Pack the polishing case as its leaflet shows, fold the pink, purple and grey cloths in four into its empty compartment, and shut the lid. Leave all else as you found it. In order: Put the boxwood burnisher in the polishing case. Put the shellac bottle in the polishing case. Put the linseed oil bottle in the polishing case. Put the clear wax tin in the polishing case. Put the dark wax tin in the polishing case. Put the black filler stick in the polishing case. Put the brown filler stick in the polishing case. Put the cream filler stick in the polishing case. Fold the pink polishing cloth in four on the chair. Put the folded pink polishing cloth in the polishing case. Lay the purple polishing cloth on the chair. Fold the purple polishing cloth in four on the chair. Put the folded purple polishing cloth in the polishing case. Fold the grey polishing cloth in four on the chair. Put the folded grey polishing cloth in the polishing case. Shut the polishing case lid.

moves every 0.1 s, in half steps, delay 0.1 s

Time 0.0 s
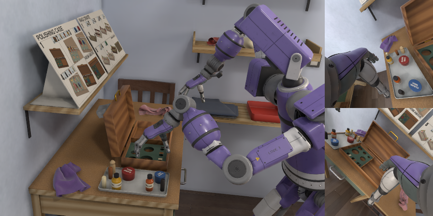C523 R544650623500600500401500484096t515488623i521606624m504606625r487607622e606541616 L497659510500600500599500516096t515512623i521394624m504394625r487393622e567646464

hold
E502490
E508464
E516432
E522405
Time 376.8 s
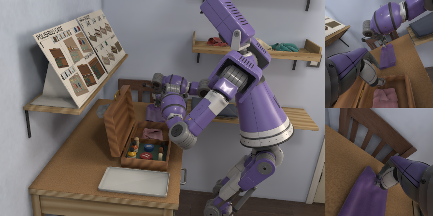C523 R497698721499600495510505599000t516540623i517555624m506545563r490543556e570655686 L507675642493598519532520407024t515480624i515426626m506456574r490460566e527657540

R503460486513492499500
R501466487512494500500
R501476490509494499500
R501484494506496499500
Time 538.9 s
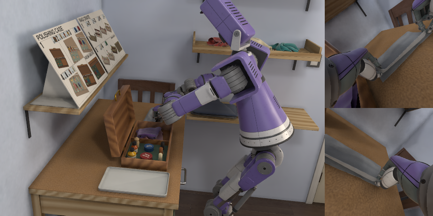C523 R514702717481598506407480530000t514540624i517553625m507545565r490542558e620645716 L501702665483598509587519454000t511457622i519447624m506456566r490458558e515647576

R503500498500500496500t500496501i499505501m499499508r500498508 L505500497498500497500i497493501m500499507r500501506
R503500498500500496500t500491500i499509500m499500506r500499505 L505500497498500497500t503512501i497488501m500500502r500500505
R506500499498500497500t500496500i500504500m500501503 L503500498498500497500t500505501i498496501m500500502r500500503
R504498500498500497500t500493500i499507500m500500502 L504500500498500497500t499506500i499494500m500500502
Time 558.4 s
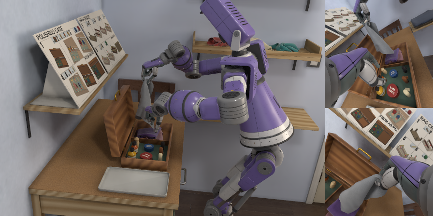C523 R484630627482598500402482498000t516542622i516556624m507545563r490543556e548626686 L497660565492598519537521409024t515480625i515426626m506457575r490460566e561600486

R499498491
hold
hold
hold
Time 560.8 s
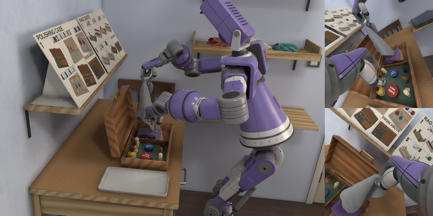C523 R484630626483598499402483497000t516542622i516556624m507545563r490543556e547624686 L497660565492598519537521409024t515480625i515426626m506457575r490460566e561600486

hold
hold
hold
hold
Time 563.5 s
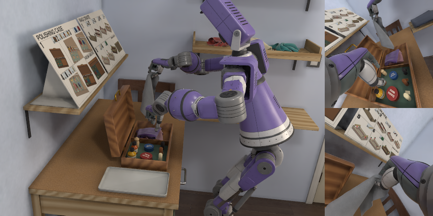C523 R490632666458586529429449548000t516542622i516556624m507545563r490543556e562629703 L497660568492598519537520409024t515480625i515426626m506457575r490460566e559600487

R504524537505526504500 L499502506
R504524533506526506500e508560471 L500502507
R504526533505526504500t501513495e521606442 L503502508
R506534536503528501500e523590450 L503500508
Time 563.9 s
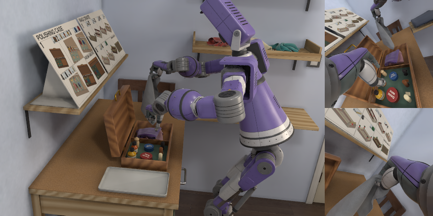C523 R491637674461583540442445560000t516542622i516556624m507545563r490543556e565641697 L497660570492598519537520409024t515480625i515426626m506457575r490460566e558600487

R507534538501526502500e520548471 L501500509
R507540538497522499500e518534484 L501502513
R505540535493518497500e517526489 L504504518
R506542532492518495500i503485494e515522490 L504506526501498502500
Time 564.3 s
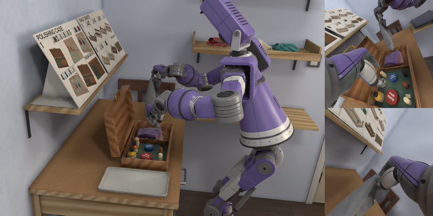C523 R493645683469584545453446570000t516543622i516556624m507545563r490543556e569650693 L498661572492598519537520409024t515480625i515426626m506457575r490460566e556600487

R506542532493520497500e515524486 L504506533501496502500
R505544535492520495500e516530481 L507508538
R506544536492518495500t501513495e518530477 L508508540500498500500
R507544533492518495500e517530475 L508508540503498501500
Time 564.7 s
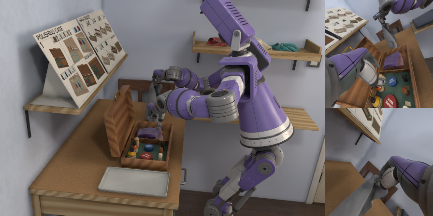C523 R495655690479588543462452579000t516543622i517556624m507545563r490543556e572656689 L499662579492598519538521410024t515480625i515426626m506457575r490460566e550601489

R507542533492518495500e514526473 L507508541503498501500
R506540536491518496500e514524473 L508510542501498502500
R506540536491516496500i501485494e513520475 L507508541501496502500
R505542535489514497500i502483493e509516485 L508508540
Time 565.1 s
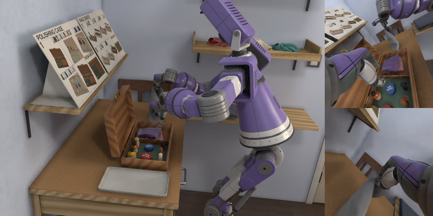C523 R497664698487591540473458587000t517544622i517557624m507545563r490543556e575661683 L501664588490597520540522411024t515480625i515426626m506457575r490460566e543603492

R506540539486516497500 L508510540500498500500
R504538537487516499500t501513494i503483493 L506510539500496500500
R505538539486516497500t500514494 L507508541
R505538539485516498500 L508508540503498501500
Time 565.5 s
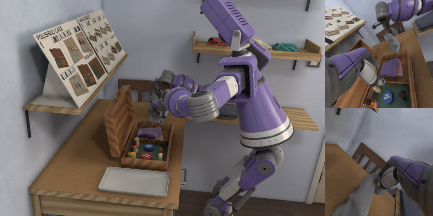C523 R498673706493595531482468593000t516542622i516556624m507545563r490543556e576662682 L502666597490597520542522412024t515480625i515426626m506457575r490460566e534605497

R504536537485516498500 L507508538503498501500
R506536539487516499500 L506510539
R507538541487516499500t502515494 L507508541501498502500
R505538539486516500500 L507508541501496502500
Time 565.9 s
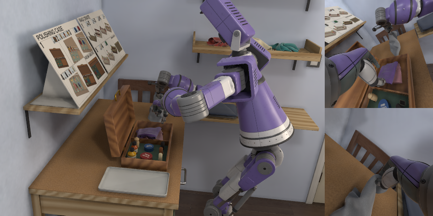C523 R500682714498598522493478597000t515542623i516555625m507545563r490543556e576662682 L504668606490597521543524413024t515480625i515426626m506457575r490460566e527608503

R507538538485514498500 L508510540e463514535
R507534533490512499500i503484493 L507510541500498500500
R506530529494508501500 L507508541501498502500
R505530527496506500500 L508508540501496502500
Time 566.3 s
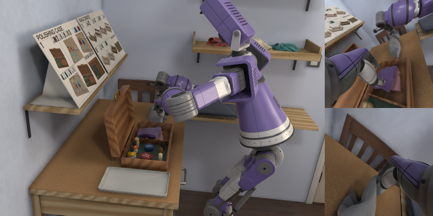C523 R502690721501599513504487599000t514543622i517555624m507545563r490543556e575661683 L506670615489597521545524414024t515480625i515426626m506457575r490460566e519612511

R507530526496506500500 L508510540
R506528525494506501500 L508510540
R505528523496506500500 L506508536503498501500
R503520517497506499500 L504506526
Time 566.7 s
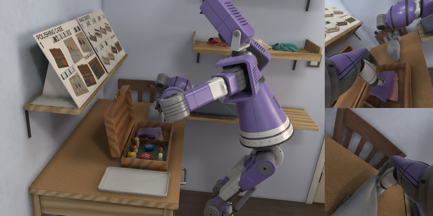C523 R503697727501600508508492599000t514543622i517555624m507545563r490543556e575661684 L508672624488597522546525415024t515480625i515426626m506457575r490460566e514617519

R501512509 L503504517
R500504504
hold
hold
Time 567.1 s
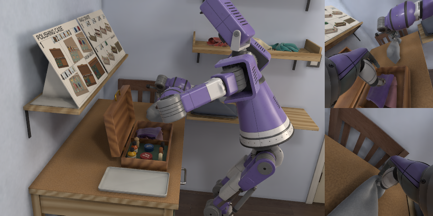C523 R503699729501600508510492599000t514543622i517555624m507545563r490543556e575660684 L508673627488597523547526415024t515480625i515426626m506457575r490460566e512619521

R500502500498500501500
hold
R500500500
hold
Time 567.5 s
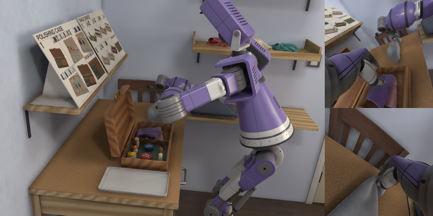C523 R503699729501600507510493599000t514543622i517555624m507545563r490543556e575660684 L508673627488597523547526415024t515480625i515426626m506457575r490460566e513619521

L499500503
L500502507497498499500t500501500
R501502502t502509497i501489496m500500502r500500502 L499504513
R499502503t502498500i500498499m500499507r500498506 L498504515499498498500i500499500
R499502503497500499500t501491502i499505501m500500507r500499507 L499504517499496498500
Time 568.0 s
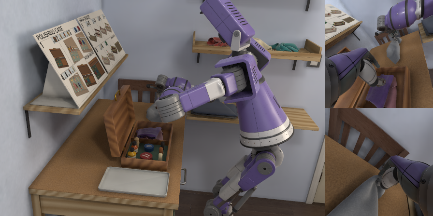C523 R504699729501600507510493599000t514542623i516555625m507544565r490542558e575660684 L508673629488597521548524416025t515481625i515426626m506457575r490460566e511620524

R499502503t501491502i499505501m500499508r500499506 L497504518497496499500t500501500
R499502503498500501500t501488501i499510501r500499505 L498504520497496499500e485500528
R500502504t500495500i499504500m500499503 L498504520496498498500i499499500
R502502503498500501500t500494500i499506500m499500502 L497504518496498498500
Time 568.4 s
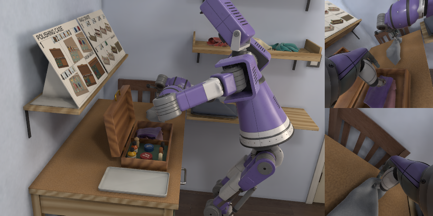C523 R503700730500600505510495599007t515531624i515563625m507543573r490540566e575660685 L508674633489598519550522416026t515482625i515425626m506457575r490460566e508620530

R501502502t500498500i500502500 L500504519497496499500t500501500i500499500
R499502503497500499500t500494500i500506500 L500504519497496499500
R501498502498500501500 L497506518t500501500i500499500
R503482498500496504500e514502510 L497504518499498498500
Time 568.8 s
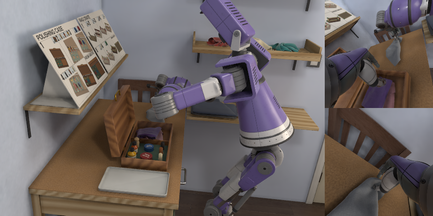C523 R504700730500600504510496599015t515526624i515568625m506543575r490540566e575660685 L507675637489598516552520417027t515483624i515424626m506457575r490460566e506622536

R504468495501492506500 L500504519498496497500t500501500
R505462492503490508500 L498504520496496498500
R506464491501490509500 L498508520497496499500
R508468490499490510500 L495510526497496499500
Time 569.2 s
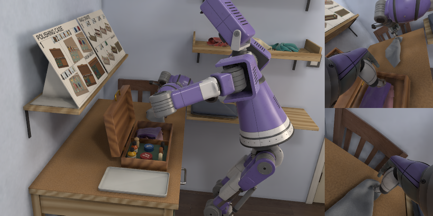C523 R504692728494600505504495600017t515524624i515569625m506543575r490540566e580662687 L507677641490599514555517418028t515483624i515423626m506457575r490460566e505623542

R507472489499488513500t500499500i500501500 L494514536496496498500
R505480490496486517500 L493518545495496496500
R506484491493484519500i500501500 L493522545495494496500
R508486490491484520500 L493522545496494498500e493508554
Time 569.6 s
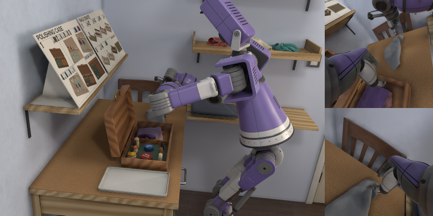C523 R505687726482598501494498600018t515524624i516570625m506543575r490540566e587665688 L506681650492599510558513420028t515483624i515423626m506457575r490460566e503626552

R508486490489484521500t500499500i499501500 L493520545496496498500
R508488490491482520500 L492520543495496496500
R507488489491482520500t500499500i499502500 L493520545495494496500
R507490489492482521500i500501500 L494522544496494498500
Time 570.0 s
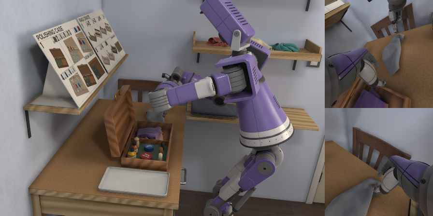C523 R506684723468594491481502598019t515523624i515571625m506543575r490540566e596667688 L505685659495600506562508422028t515483624i515423626m506457575r490460566e503627564

R508490490492484521500t500499500i500501500 L492522540496496498500
R508488490491484520500i500501500 L494524532496496498500
R507488489491482520500t500498500e540502508 L497524521496496498500
R507490489491482520500e543502508 L499524513
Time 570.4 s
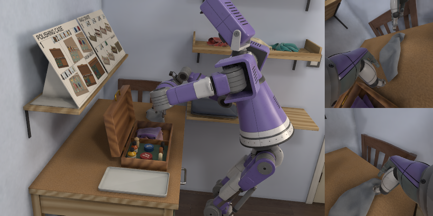C523 R508682720455587481468504595021t515522624i515572625m506543575r490540566e605669689 L504690666497600503564504424028t515483624i515423626m506457575r490460566e505630573

R507488489492482521500i500501500 L500522507
R505488490492484521500 L499522503499500498500
R507490489491484520500i500501500 L498524501
R507490489491482520500 L500524500
